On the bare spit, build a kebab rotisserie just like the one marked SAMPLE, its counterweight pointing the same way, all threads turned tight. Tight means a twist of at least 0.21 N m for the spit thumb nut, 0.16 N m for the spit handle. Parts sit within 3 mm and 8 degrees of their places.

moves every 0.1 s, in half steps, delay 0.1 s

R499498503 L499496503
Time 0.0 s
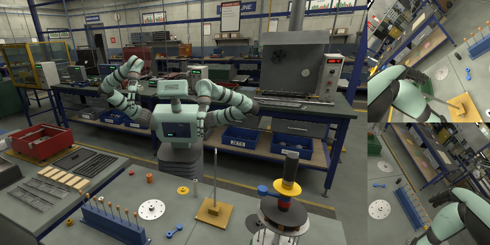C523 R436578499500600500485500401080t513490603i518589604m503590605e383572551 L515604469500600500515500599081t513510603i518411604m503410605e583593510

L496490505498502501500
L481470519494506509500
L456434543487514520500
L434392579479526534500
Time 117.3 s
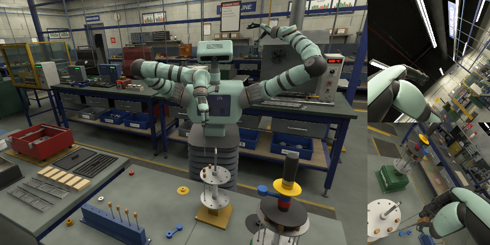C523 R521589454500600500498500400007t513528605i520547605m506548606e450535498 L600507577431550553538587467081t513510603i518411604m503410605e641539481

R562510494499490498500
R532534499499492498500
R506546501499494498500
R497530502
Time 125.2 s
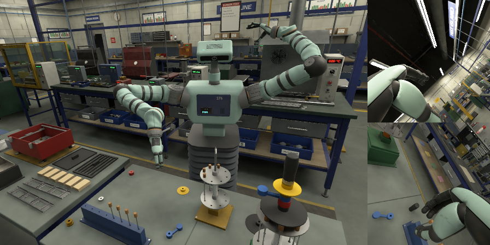C523 R466627435499600500507500400023t512521605i520557606m506557605e418566513 L600507578431550553538587467081t513510603i518411604m503410605e641539481

R403534473499500498500
R403534473
R400534472
R402534471
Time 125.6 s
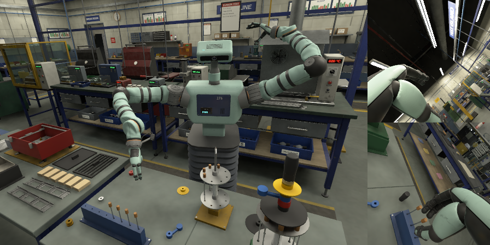C523 R444636429500600501507501400023t512521605i520557606m506557605e414572517 L600507578431550553538587467081t513510603i518411604m503410605e641539481

R405534472
R405532472
R408532472
R423526477498500501500
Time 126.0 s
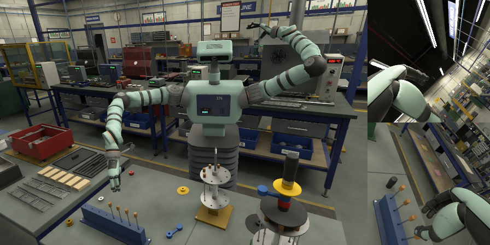C523 R423644422500600500507500400023t512521605i520557606m506557605e414579516 L600507577431550553538587467081t513510603i518411604m503410605e641539481

R443520484
R471510492e508512483
R494500499
hold
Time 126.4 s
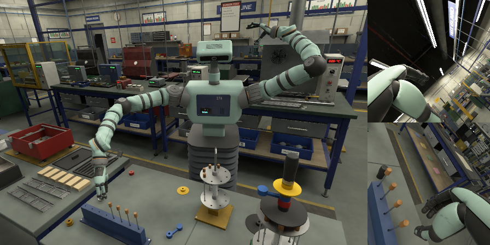C523 R412648419500600500507500400023t512521605i520557606m506557605e416585512 L600507577431550553538587467081t513510603i518411604m503410605e641539481

hold
hold
hold
R503496501
R506496501
